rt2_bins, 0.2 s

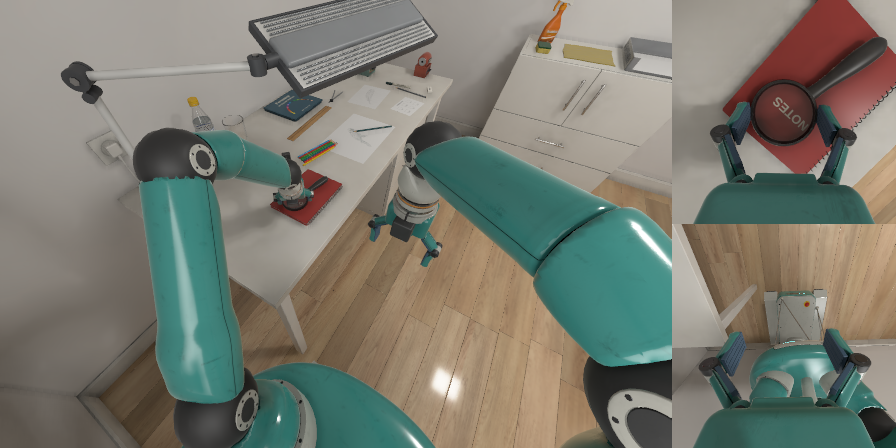R 431 85 201, 0 0 -100, 0 -100 0, 96. L 550 464 27, 38 32 -87, 65 -76 0, 82. Camera 125 40 641, 52 33 -79, 53 -85 0

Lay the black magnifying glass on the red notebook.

0 128 128 128 128 128 128 0 128 128 127 128 128 128 62
